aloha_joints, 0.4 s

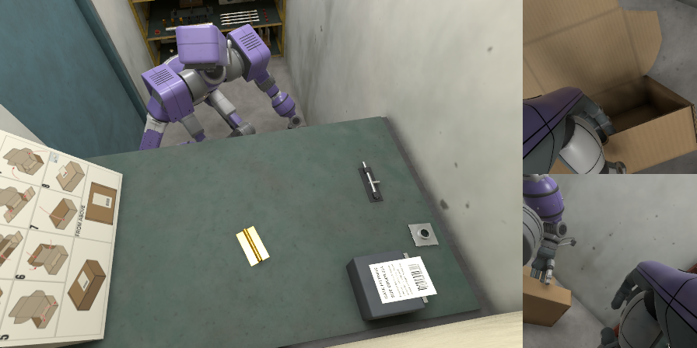R joints 48 46 -51 140 28 -48 -6, 359 -1 434, 17 22 -96, 31 91 26, 16, tips 17 25 106, 17 69 108, 6 44 74, -10 40 66. L joints 25 29 2 62 85 -55 60, 320 289 162, 34 -89 -30, 11 -28 96, 35, tips 15 -22 124, 21 -72 125, 4 -72 125, -12 -73 122. Torso joints 46. Base. Camera 1033 -420 1557, -42 32 -85, 63 77 -3
[0.441, 0.503, 0.034, 1.079, 1.489, -0.967, 1.050, 0.36, 0.015, -0.022, 0.124, 0.021, -0.072, 0.125, 0.004, -0.072, 0.125, -0.012, -0.073, 0.122, 0.844, 0.803, -0.898, 2.445, 0.481, -0.837, -0.102, 0.17, 0.017, 0.025, 0.106, 0.017, 0.069, 0.108, 0.006, 0.044, 0.074, -0.010, 0.040, 0.066, 0.046, 0.000, 0.000, 0.000]

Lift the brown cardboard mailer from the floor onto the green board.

[0.430, 0.492, 0.024, 1.110, 1.471, -0.952, 1.077, 0.33, 0.015, -0.025, 0.124, 0.021, -0.069, 0.125, 0.004, -0.070, 0.125, -0.012, -0.070, 0.122, 0.844, 0.803, -0.899, 2.444, 0.481, -0.836, -0.102, 0.16, 0.017, 0.026, 0.106, 0.016, 0.069, 0.108, 0.006, 0.044, 0.074, -0.010, 0.040, 0.066, 0.046, 0.000, 0.000, 0.000]
